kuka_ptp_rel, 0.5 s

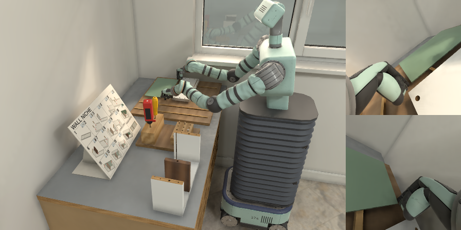R joints 38 15 7 74 0 -78 75, 646 -370 28, 26 -8 -96, 66 -72 24, 0, tips 18 37 67, 14 41 105, 5 37 63. L joints 57 8 -42 60 20 -51 71, 652 -47 27, 25 -27 -93, -95 9 -28, 0, tips 18 -37 67, 14 -41 105, 5 -37 63. Torso joints 243. Base. Camera 184 1519 912, 22 -82 -52, -97 -25 -2

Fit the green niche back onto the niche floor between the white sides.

R: PTP_REL {A1 0.21, A2 -0.55, A3 0.12, A4 0.75, A5 -0.11, A6 -1.01, A7 0.07}
R: SET_index({index_x 0.3, index_y -0.1, index_z -0.6})
L: PTP_REL {A1 0.40, A2 -0.55, A3 0.28, A4 0.15, A5 0.01, A6 -0.94, A7 0.28}
L: SET_index({index_x 0.0, index_y 1.0, index_z -1.0})
